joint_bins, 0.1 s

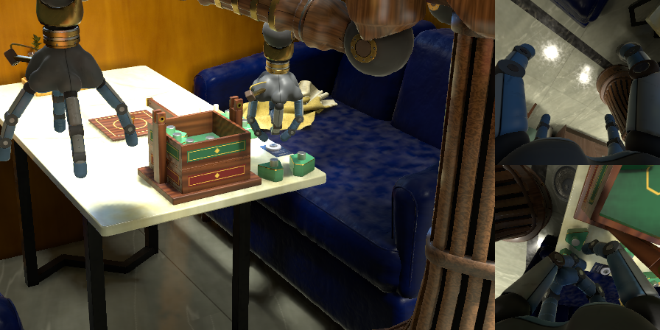R joints 38 104 -115 133 80 -66 149, 489 -136 123, 5 -6 -100, 58 -81 8, 0, tips 0 11 162, 25 0 179, 0 -24 113, -25 0 179. L joints -6 99 81 106 -101 -96 39, 489 643 358, 0 0 -100, 77 -64 0, 195, tips 0 110 179, 110 0 179, 0 -110 179, -110 0 179. Torso joints 236. Base. Camera -433 1657 895, 45 -80 -39, -87 -49 2

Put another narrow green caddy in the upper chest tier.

127 124 124 127 123 128 129 0 128 128 128 128 128 128 128 128 128 128 128 128 128 128 128 128 128 128 128 255 128 128 128 128 128 128 128 128 128 128 128 128 128 128 128 128
